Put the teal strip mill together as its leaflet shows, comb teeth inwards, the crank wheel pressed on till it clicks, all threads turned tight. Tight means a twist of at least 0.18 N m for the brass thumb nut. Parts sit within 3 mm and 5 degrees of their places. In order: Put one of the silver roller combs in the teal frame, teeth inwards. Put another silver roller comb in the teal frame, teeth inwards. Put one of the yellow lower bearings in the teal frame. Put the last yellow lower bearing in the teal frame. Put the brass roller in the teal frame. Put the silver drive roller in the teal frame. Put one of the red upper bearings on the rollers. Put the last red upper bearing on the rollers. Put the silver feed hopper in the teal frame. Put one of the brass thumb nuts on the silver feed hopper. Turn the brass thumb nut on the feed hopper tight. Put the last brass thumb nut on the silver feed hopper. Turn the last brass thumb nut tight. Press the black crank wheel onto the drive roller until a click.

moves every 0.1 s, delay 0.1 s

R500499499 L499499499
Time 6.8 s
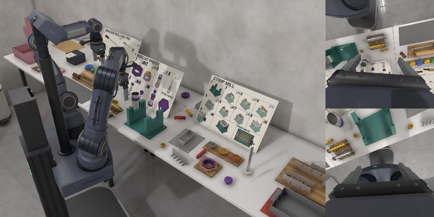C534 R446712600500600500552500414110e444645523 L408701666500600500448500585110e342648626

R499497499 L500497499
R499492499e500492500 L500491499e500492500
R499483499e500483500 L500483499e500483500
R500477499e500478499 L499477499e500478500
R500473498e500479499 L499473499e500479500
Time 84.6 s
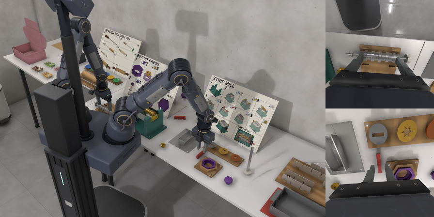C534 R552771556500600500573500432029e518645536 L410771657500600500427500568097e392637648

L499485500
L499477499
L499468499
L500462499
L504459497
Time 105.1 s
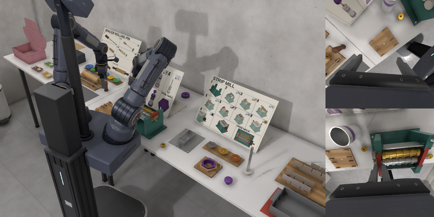C534 R462743633486598484573500432011e503642586 L412734668500600500503500400102e380622621

R500501499500499500500
R500502499
R500504499
R500505499
R500505499
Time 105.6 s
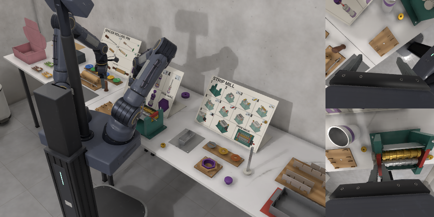C534 R462745633486598484574500432011e503643587 L412734668500600500503500400102e380622621

R499505499e504505503
R499505499
R500505499
R500505499
R499505499
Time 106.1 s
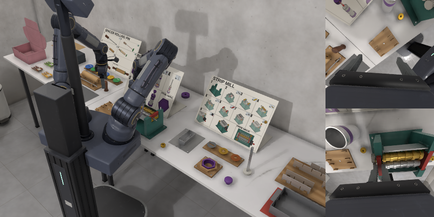C534 R462748633486598484574500432011e504645588 L412734668500600500503500400102e380622621

R499505499
R500505499
hold
hold
hold
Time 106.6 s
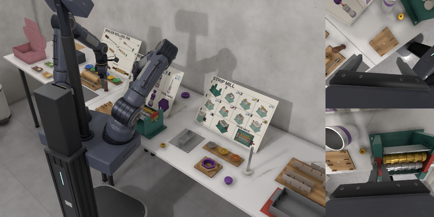C534 R462750633486598484574500432011e504646590 L412734668500600500503500400102e380622621

R499500499500500500510
R499500499500500500509
hold
hold
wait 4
R500496500 L504503497501500498484
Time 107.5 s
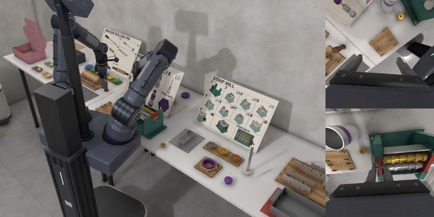C534 R462750633486598484574500432020e504646590 L412734668500600500503500400102e380622621

R500492499 L511509494501501496460
R500486498 L520516488500502493460
R502482497501500500513 L529523483500502489460
R510479494 L536529479500502486500
R518479488501500499535 L541533477500503484460
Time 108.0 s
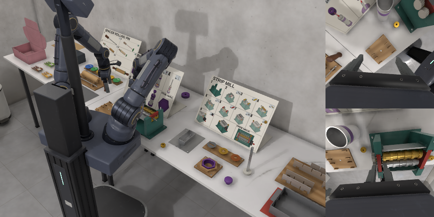C534 R462745633486598485574500432020e504643586 L421742664511599500501500400089e384623624

R527483482502500498500 L542533476501503483466
R535487477502499498540 L540533477500503483500
R540490474502499498500 L536532479500503485500
R544492473502500497513e502489459 L533531481500502487500
R544494472502500497500 L524525486500501490500
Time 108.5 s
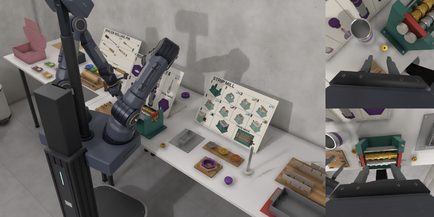C534 R479736622489599488574501433068e505635567 L442761652538592499496500400041e388635647

R543497472502500498500 L515520492500501493500
R541503473502500498500 L507513496500501496500
R540511474503499497500 L502507498500500498500
R539519475503499497500
R537524476502500497500
